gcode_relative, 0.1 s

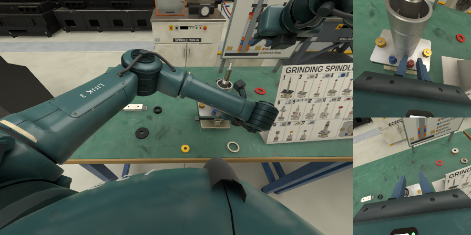R 567 -106 344, 75 14 -65, 18 -98 -1, 34. L 513 -77 109, 71 21 -67, 28 -96 0, 24. Base. Head 15 50. Camera 103 20 502, 62 17 -77, 26 -97 0

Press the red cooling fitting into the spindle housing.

T2 G91 G1 X0.0 Y0.0 Z0.0 A0.0 B0.0 C0.0 S28.9
